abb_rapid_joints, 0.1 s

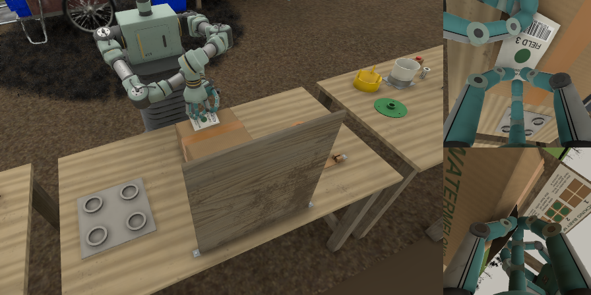R joints 69 -5 -83 101 49 -135 133, 577 113 164, 94 -2 -34, 34 0 94, 0, tips 0 -8 146, 6 4 146, -5 4 146. L joints 101 8 -92 60 -120 116 65, 602 36 182, 2 1 -100, 63 78 2, 10, tips 0 14 146, 11 -6 146, -11 -6 147. Torso joints 277. Base. Camera 1445 -214 921, -63 26 -73, 41 91 -2
T_ROB_R: MoveAbsJ [69.4,-4.8,-82.8,100.8,48.5,-135.3,133.1], vmax, fine, tool0;
T_ROB_R: g_MoveTo 0.0;
T_ROB_R: Set_thumb [0.0,-7.7,146.0];
T_ROB_R: Set_index [6.3,3.7,145.9];
T_ROB_R: Set_middle [-4.9,3.7,146.4];
T_ROB_L: MoveAbsJ [101.4,7.6,-92.4,60.1,-119.7,115.5,65.1], vmax, fine, tool0;
T_ROB_L: g_MoveTo 9.8;
T_ROB_L: Set_thumb [0.0,13.5,146.2];
T_ROB_L: Set_index [10.5,-6.2,146.2];
T_ROB_L: Set_middle [-11.3,-6.3,146.9];
Set_torso [276.6];
Set_base [0.0,0.0,0.0];

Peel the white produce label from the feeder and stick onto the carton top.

T_ROB_R: MoveAbsJ [69.2,-4.7,-83.1,100.7,48.2,-134.9,133.1], vmax, fine, tool0;
T_ROB_R: g_MoveTo 2.0;
T_ROB_R: Set_thumb [0.0,4.9,139.1];
T_ROB_R: Set_index [-8.8,-5.4,135.2];
T_ROB_R: Set_middle [10.2,-6.1,135.4];
T_ROB_L: MoveAbsJ [98.1,7.8,-92.1,61.8,-120.8,112.5,68.1], vmax, fine, tool0;
T_ROB_L: g_MoveTo 10.0;
T_ROB_L: Set_thumb [0.0,13.4,146.2];
T_ROB_L: Set_index [10.8,-6.4,146.3];
T_ROB_L: Set_middle [-10.7,-6.6,146.1];
Set_base [0.1,-0.1,0.0];
